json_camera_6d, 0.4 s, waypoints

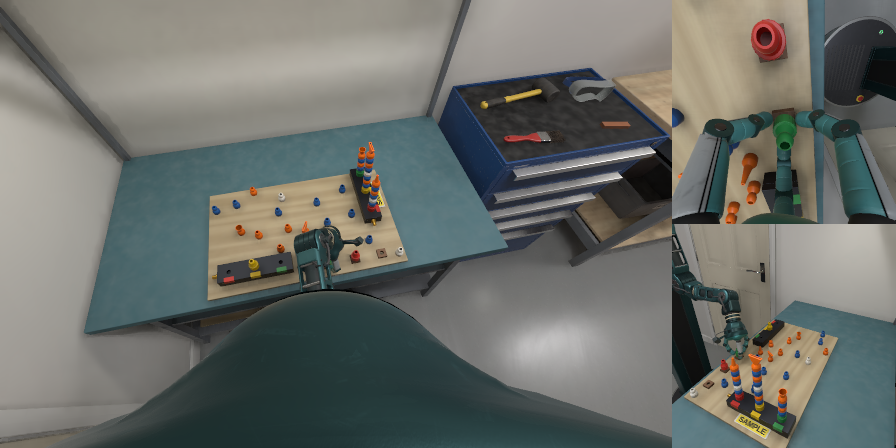R -27 115 894, 0 52 86, -45 76 -46, 33, tips 0 -24 153, 22 12 153, -22 13 153. Base. Camera 869, 0 -51 -86
{"arm": {"position": [-0.027, 0.115, 0.894], "rotation": [0.892, 0.387, -0.233, -0.451, 0.765, -0.460], "gripper": 0.033, "thumb": [0.000, -0.024, 0.153], "index": [0.022, 0.012, 0.153], "middle": [-0.022, 0.013, 0.153]}, "base": [0.000, 0.000, 0.000]}

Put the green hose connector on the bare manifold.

{"arm": {"position": [-0.027, 0.116, 0.897], "rotation": [0.892, 0.387, -0.232, -0.451, 0.766, -0.458], "gripper": 0.006, "thumb": [0.000, 0.004, 0.139], "index": [-0.013, -0.008, 0.130], "middle": [0.012, -0.007, 0.131]}, "base": [0.000, 0.000, 0.000]}
